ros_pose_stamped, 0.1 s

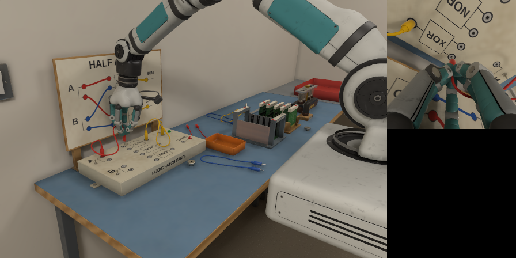R 737 15 102, 10 7 -99, 31 95 9, 5, tips 0 -5 147, 7 1 145, 7 13 149, -7 11 149, -9 1 145. Base. Camera 24 591 440, 56 -75 -35, -80 -61 1
pose: {position: {x: 0.7373, y: 0.0148, z: 0.1015}, orientation: {x: 0.157, y: 0.986, z: 0.041, w: 0.044}}
gripper: {position: 0.0055}
thumb: {thumb_x: 0.0000, thumb_y: -0.0051, thumb_z: 0.1474}
index: {index_x: 0.0070, index_y: 0.0014, index_z: 0.1446}
middle: {middle_x: 0.0069, middle_y: 0.0128, middle_z: 0.1494}
ring: {ring_x: -0.0069, ring_y: 0.0105, ring_z: 0.1488}
little: {little_x: -0.0093, little_y: 0.0010, little_z: 0.1454}
base: {forward: 0.0000, left: 0.0000, turn_left: 0.000}

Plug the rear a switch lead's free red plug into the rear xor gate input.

pose: {position: {x: 0.7390, y: 0.0148, z: 0.0994}, orientation: {x: 0.157, y: 0.986, z: 0.041, w: 0.044}}
gripper: {position: 0.0000}
thumb: {thumb_x: 0.0000, thumb_y: 0.0047, thumb_z: 0.1418}
index: {index_x: -0.0081, index_y: 0.0017, index_z: 0.1353}
middle: {middle_x: 0.0048, middle_y: 0.0071, middle_z: 0.1469}
ring: {ring_x: -0.0029, ring_y: 0.0029, ring_z: 0.1448}
little: {little_x: 0.0051, little_y: 0.0036, little_z: 0.1356}
base: {forward: 0.0000, left: -0.0001, turn_left: 0.000}
